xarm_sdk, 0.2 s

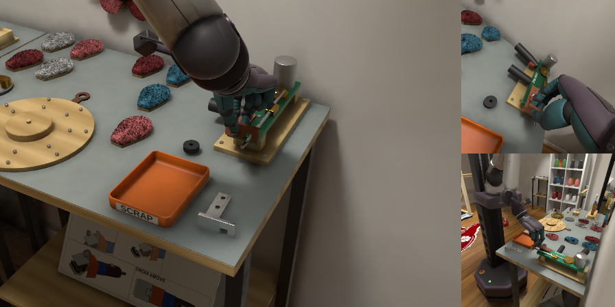R 559 -97 84, 13 3 -99, 97 22 13, 1, tips 15 39 124, 23 55 125, 6 55 125, -10 40 59, -21 40 54. Base. Camera 24 -483 519, 64 48 -60, 62 -79 4
arm.set_servo_cartesian([559.0, -96.5, 84.1, 172.5, -0.2, 103.1])
arm.set_gripper_position(8)
arm.move_thumb(15.2, 38.9, 123.7)
arm.move_index(23.3, 54.7, 125.5)
arm.move_middle(5.7, 54.9, 125.3)
arm.move_ring(-9.7, 40.0, 59.5)
arm.move_little(-21.0, 40.1, 53.6)
base.move(0.0, 0.0, 0.0)

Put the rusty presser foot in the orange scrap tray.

arm.set_servo_cartesian([557.5, -95.9, 98.1, 172.5, -0.2, 103.1])
arm.set_gripper_position(5)
arm.move_thumb(17.2, 55.8, 116.6)
arm.move_index(22.0, 45.6, 121.2)
arm.move_middle(5.3, 45.8, 120.9)
arm.move_ring(-9.7, 41.0, 57.0)
arm.move_little(-21.0, 40.6, 51.6)
base.move(-0.1, 0.0, 0.0)
